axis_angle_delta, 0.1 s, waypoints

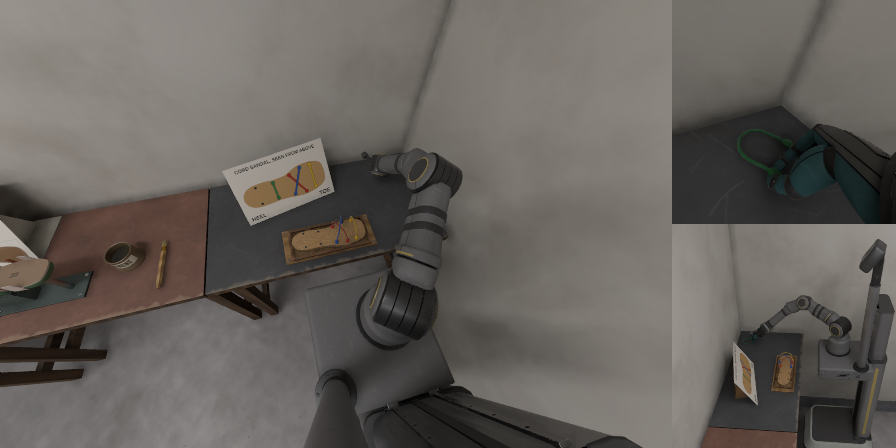R 623 -217 13, 33 10 -94, 31 -95 0, 3, tips 13 27 104, 13 47 105, 5 37 61. Base. Camera 5 142 740, 49 -12 -86, -24 -97 0

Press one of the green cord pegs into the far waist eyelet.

position: -0.2 0.1 0.1; gripper: 0.0; thumb: 0.0 0.8 -0.2; index: 0.1 -0.5 -0.2; middle: 0.0 0.0 -0.2
base: 0.1 0.1 0.0
